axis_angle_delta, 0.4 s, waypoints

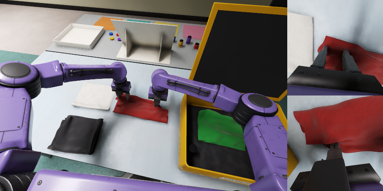R 515 -29 20, 0 -1 -100, 8 100 -1, 2. L 544 169 20, 0 0 -100, -9 -100 0, 44. Base. Head 6 54. Camera 122 7 643, 58 6 -81, 10 -100 0

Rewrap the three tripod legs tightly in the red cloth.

right position: 0.0 0.0 0.0; gripper: 0.4
left position: 0.0 0.0 -0.8
